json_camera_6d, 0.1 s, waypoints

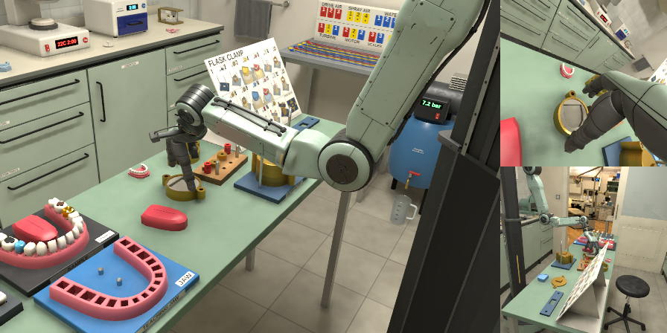R -171 14 1160, 4 85 52, -41 -46 79, 114, tips 20 -10 148, 31 123 150, 8 123 150, -13 48 80. Base. Camera 1489, 6 -88 -48
{"arm": {"position": [-0.171, 0.014, 1.160], "rotation": [-0.912, 0.242, -0.333, -0.410, -0.461, 0.787], "gripper": 0.114, "thumb": [0.020, -0.010, 0.148], "index": [0.031, 0.123, 0.150], "middle": [0.008, 0.123, 0.150], "ring": [-0.013, 0.048, 0.080]}, "base": [0.000, 0.000, 0.000]}

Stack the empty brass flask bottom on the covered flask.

{"arm": {"position": [-0.171, 0.017, 1.161], "rotation": [-0.907, 0.242, -0.345, -0.421, -0.459, 0.783], "gripper": 0.115, "thumb": [0.019, -0.011, 0.148], "index": [0.031, 0.122, 0.150], "middle": [0.008, 0.123, 0.150], "ring": [-0.013, 0.048, 0.080]}, "base": [0.001, 0.000, -0.001]}
